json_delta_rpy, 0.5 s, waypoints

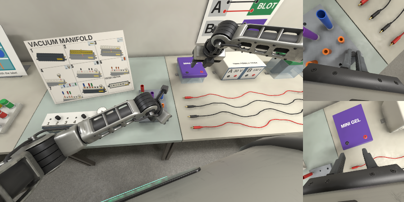R 498 -388 165, 43 -16 -89, -35 -94 0, 50. L 365 -165 37, 20 -45 -87, -91 -41 0, 13. Base. Head -18 54. Camera 109 -23 537, 56 -18 -81, -31 -95 0

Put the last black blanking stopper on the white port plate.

{"right": {"position": {"x": -0.1, "y": -0.2, "z": -0.2}}, "left": {"position": {"x": 9.3, "y": 28.5, "z": 40.0}, "rotation": {"roll": -0.2, "pitch": 0.1, "yaw": 1.0}, "grip": 0.00}, "base": {"forward": 0.1, "left": 0.0, "turn_left": 0.0}, "head": {"pan": 0.6, "tilt": -0.4}}
